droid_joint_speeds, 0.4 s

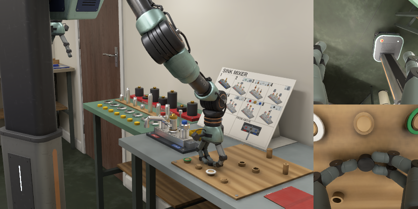R joints -28 42 78 47 -53 -73, 218 -514 0, 0 0 -100, 46 89 0, 21, tips 0 -21 129, 12 17 131, -12 17 131. L joints -43 141 118 -69 29 -53, 411 362 322, 0 0 -100, 0 -100 0, 126, tips 0 75 145, 12 -74 147, -12 -74 147. Torso joints 944. Base. Camera -973 -981 531, 84 48 -24, 50 -87 0

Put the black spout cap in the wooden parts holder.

[-0.15, 0.16, 0.23, 0.09, 0.00, 0.18, 0.73, 0.000, -0.011, 0.002, 0.000, 0.016, 0.000, 0.000, 0.016, 0.000, 0.00, -0.01, 0.00, -0.01, 0.00, 0.01, 0.00, 0.000, 0.000, 0.000, 0.000, 0.000, 0.000, 0.000, 0.000, 0.000, 0.000, 0.000, 0.000, 0.000]
